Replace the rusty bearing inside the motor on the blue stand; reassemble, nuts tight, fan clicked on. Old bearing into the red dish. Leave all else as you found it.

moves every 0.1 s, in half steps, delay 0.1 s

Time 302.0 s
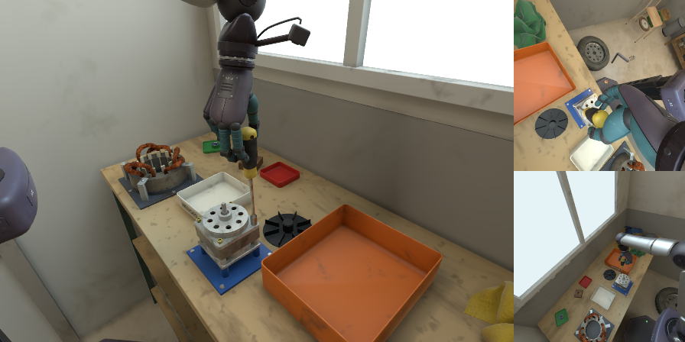C531 R493558374518592536449540424044t515517625i524576626m507576625r490540566l478539559e417465357

R489508504508608493500e490494517
R492508503506580492500e481494551
R495504502505554494500e482496558
R497500501
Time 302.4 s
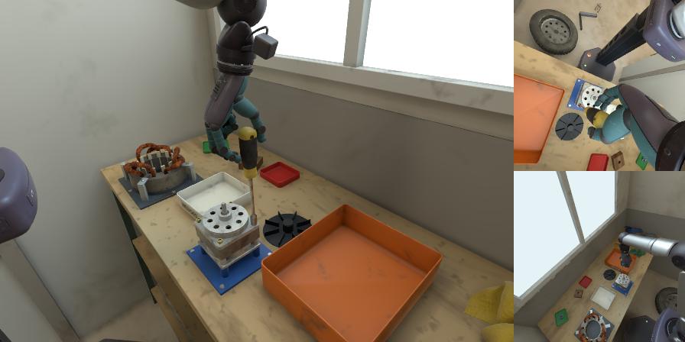C531 R493560374540589520415545471044t515517625i524576626m507576625r490540566l478539559e416464360

hold
hold
hold
hold
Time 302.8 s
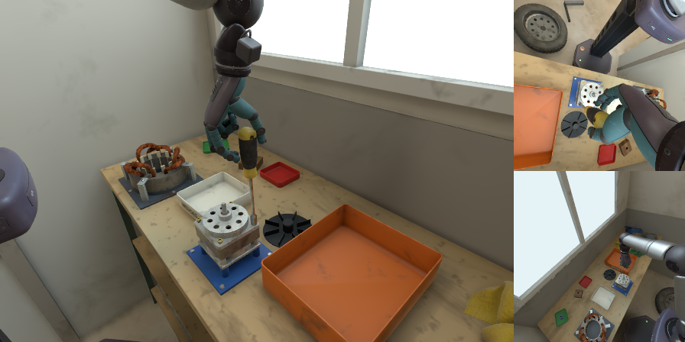C531 R493560375544588516413547483044t515517625i524576626m507576625r490540566l478539559e414464365

Rt500504500i500496500m500496500
Rt500506500i500494500m500495500
Ri500494500m500495500
Rt499500500i500497500m500495500
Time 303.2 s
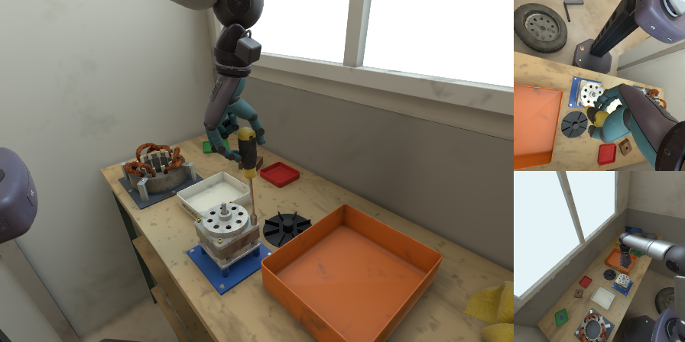C531 R493560374544588516413547483037t515521625i524573626m507573625r490540566l478539559e414464365

Rt500505499i500497499m500498499
Rt501512497i499494498m499495498r500500498l501501498
Rt501520495i499491498m499493497r500500497
Rt501517496l501501497
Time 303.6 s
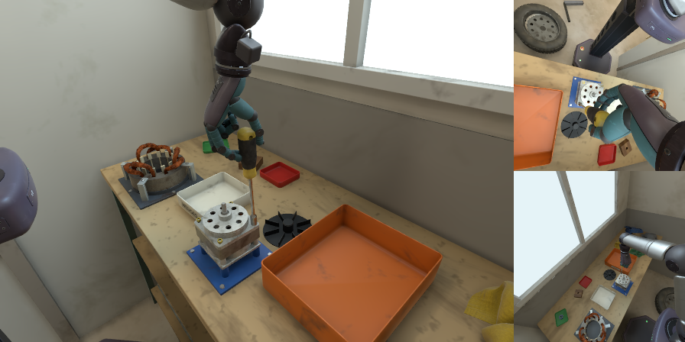C531 R493560374544588516413547483034t516523624i524572625m506572625r490540565l479539558e414464365

R498498499500498500500i499490498m500491497r500500497
R499498497500478500500t500514497r500500497l500500498
R500498496501450498500l500500498
R503498493501412498500r500500497l500500498
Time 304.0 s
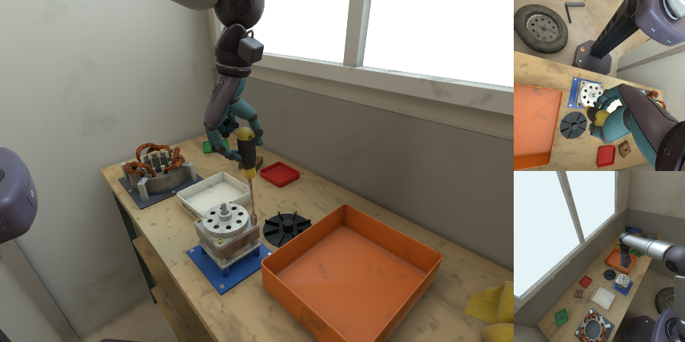C531 R493560374543589518414546479033t516524624i524571625m506572625r490540561l479540556e415464365

R507498490501376498500
R509498491501352498500r500501497l500501498
R512498492501338498500
R511498494501334498500e503498469
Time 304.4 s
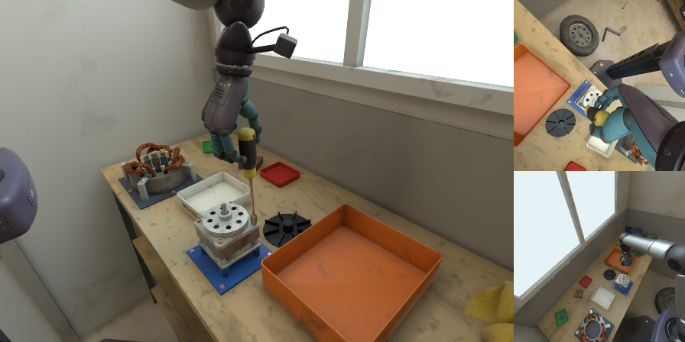C531 R493560374525588540441546433033t515524624i524571625m506572625r490541558l478541553e415464363

R512498499501330498500r500501498l500501498e504498467
R513498501501330498500e504498462
R511500505501330498500
R509500509503330499500r500502499
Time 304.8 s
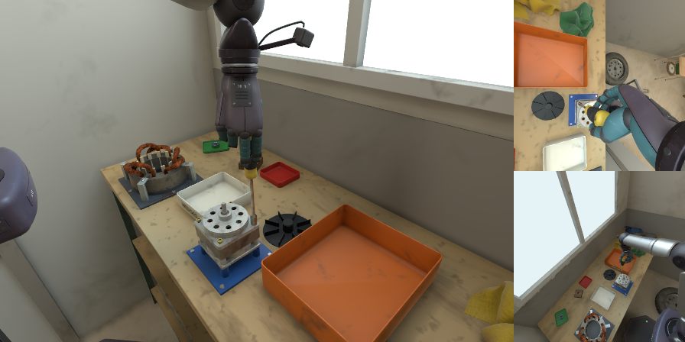C531 R494560374491588546504546412033t515524624i524571625m506572625r490542556l478542551e416464359

R506500511502330501500
R503498512502330501500
R500498513502330501500e509508451
R498498514502332501500e511510446
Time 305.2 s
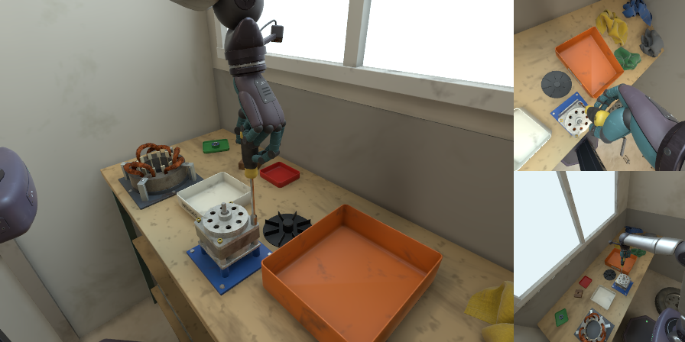C531 R494560375456588517576547455033t515524624i524571625m506572625r490543556l478542551e417464354

R494500513502332501500e514514440
R492500512502332501500e515518439
R489500510502330501500e517522438
R487500509502330501500e520526437
